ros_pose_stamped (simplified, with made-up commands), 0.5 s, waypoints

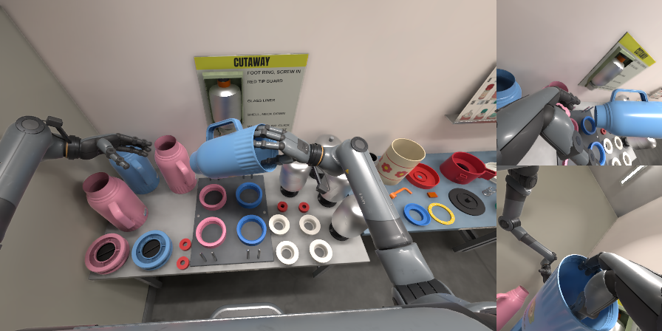R 517 -57 415, 26 87 -43, 1 44 90, 89, tips 19 1 126, 29 106 123, 6 107 125, -18 103 122. L 549 306 391, -29 -87 -40, -92 14 37, 96, tips 17 13 122, 29 -106 123, 6 -108 125, -18 -107 121. Base. Camera 125 -4 869, 61 -3 -79, -5 -100 0
right_pose: {position: {x: 0.5174, y: -0.0568, z: 0.4148}, orientation: {x: 0.073, y: 0.841, z: 0.525, w: 0.109}}
right_gripper: {position: 0.0895}
right_thumb: {thumb_x: 0.0191, thumb_y: 0.0007, thumb_z: 0.1256}
right_index: {index_x: 0.0291, index_y: 0.1063, index_z: 0.1233}
right_middle: {middle_x: 0.0056, middle_y: 0.1070, middle_z: 0.1248}
right_ring: {ring_x: -0.0176, ring_y: 0.1033, ring_z: 0.1222}
left_pose: {position: {x: 0.5494, y: 0.3057, z: 0.3907}, orientation: {x: 0.618, y: -0.564, z: 0.223, w: 0.500}}
left_gripper: {position: 0.0960}
left_thumb: {thumb_x: 0.0166, thumb_y: 0.0129, thumb_z: 0.1217}
left_index: {index_x: 0.0291, index_y: -0.1065, index_z: 0.1233}
left_middle: {middle_x: 0.0056, middle_y: -0.1077, middle_z: 0.1245}
left_ring: {ring_x: -0.0180, ring_y: -0.1070, ring_z: 0.1209}
base: {forward: 0.0000, left: 0.0000, turn_left: 0.000}

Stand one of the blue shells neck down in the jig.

right_pose: {position: {x: 0.5382, y: -0.0509, z: 0.3911}, orientation: {x: 0.146, y: 0.910, z: 0.380, w: 0.077}}
right_gripper: {position: 0.0960}
right_thumb: {thumb_x: 0.0261, thumb_y: -0.0399, thumb_z: 0.1076}
right_index: {index_x: 0.0290, index_y: 0.1066, index_z: 0.1236}
right_middle: {middle_x: 0.0056, middle_y: 0.1183, middle_z: 0.1207}
right_ring: {ring_x: -0.0212, ring_y: 0.1379, ring_z: 0.1034}
left_pose: {position: {x: 0.5456, y: 0.3568, z: 0.3680}, orientation: {x: 0.641, y: -0.657, z: 0.164, w: 0.361}}
left_thumb: {thumb_x: 0.0168, thumb_y: 0.0123, thumb_z: 0.1218}
left_index: {index_x: 0.0294, index_y: -0.1059, index_z: 0.1235}
left_middle: {middle_x: 0.0056, middle_y: -0.1076, middle_z: 0.1245}
left_ring: {ring_x: -0.0179, ring_y: -0.1068, ring_z: 0.1209}
